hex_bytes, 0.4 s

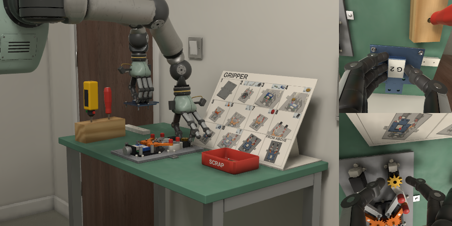R 53 367 1676, 7 99 -10, 59 -12 -80, 38, tips 0 -29 145, 23 103 129, 0 27 146, -23 102 129. L -120 261 1902, -1 100 0, -61 0 80, 29, tips 0 25 145, 23 -21 147, 0 -21 146, -23 -21 146. Base. Camera 414, 0 17 99, 100 0 0

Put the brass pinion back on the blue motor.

800800800800800800D2580084C7FF8008008008007B1800800800800800800800800800800E3A800800800800800800800800800800800800800800800
